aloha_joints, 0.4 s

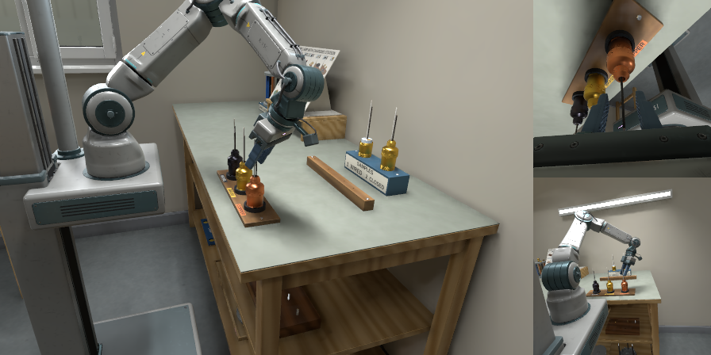R joints -9 45 -61 107 36 87 -18, 389 -191 141, -31 40 -86, -79 -62 0, 36. Torso joints 551. Base. Camera 155 -950 432, 30 87 -39, 95 -32 2
[-0.151, 0.785, -1.071, 1.867, 0.635, 1.512, -0.315, 0.32, 0.551, 0.000, 0.000, 0.000]

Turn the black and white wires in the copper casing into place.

[-0.148, 0.784, -1.073, 1.864, 0.637, 1.516, -0.310, 0.00, 0.551, 0.000, 0.000, 0.000]
